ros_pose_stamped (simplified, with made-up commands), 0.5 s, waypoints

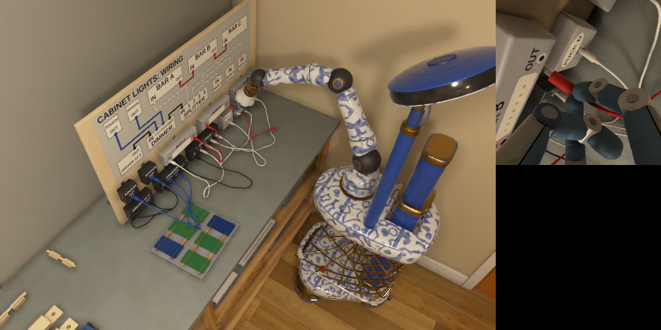R 684 29 158, 46 2 -89, -89 -2 -47, 12, tips 0 28 100, 7 -1 142, -7 0 142. Base. Camera -148 1131 1360, 38 -54 -76, -82 -57 0
pose: {position: {x: 0.6837, y: 0.0295, z: 0.1582}, orientation: {x: -0.695, y: 0.678, z: -0.166, w: 0.173}}
gripper: {position: 0.0118}
thumb: {thumb_x: 0.0000, thumb_y: 0.0275, thumb_z: 0.1003}
index: {index_x: 0.0068, index_y: -0.0006, index_z: 0.1422}
middle: {middle_x: -0.0073, middle_y: -0.0004, middle_z: 0.1420}
base: {forward: 0.0000, left: 0.0000, turn_left: 0.000}

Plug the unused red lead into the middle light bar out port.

pose: {position: {x: 0.6894, y: 0.0257, z: 0.1596}, orientation: {x: -0.697, y: 0.689, z: -0.138, w: 0.143}}
gripper: {position: 0.0143}
index: {index_x: -0.0078, index_y: -0.0019, index_z: 0.1334}
middle: {middle_x: 0.0084, middle_y: -0.0026, middle_z: 0.1322}
base: {forward: 0.0001, left: -0.0006, turn_left: 0.000}
